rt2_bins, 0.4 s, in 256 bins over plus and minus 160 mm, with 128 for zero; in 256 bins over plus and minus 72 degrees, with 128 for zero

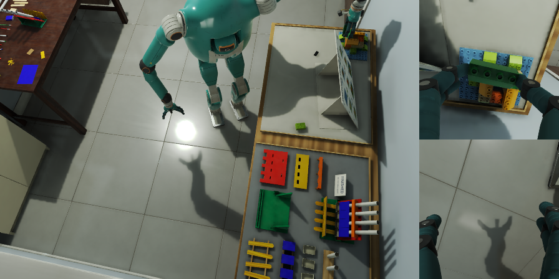R 72 -417 339, 0 -1 -100, 1 100 -1, 126, tips 0 -75 146, 12 74 147, -12 74 147. L 236 656 924, 2 -4 -100, -92 40 -4, 65, tips 0 42 145, 12 -32 149, -12 -48 147. Base. Camera 1244 -280 2304, -42 3 -91, 28 95 -10

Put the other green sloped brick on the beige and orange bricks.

0 128 128 128 128 128 128 0 128 128 128 128 128 128 128 128 128 160 180 107 128 128 136 153 128 128 128 128 128 128 128 128 128 128 128 128
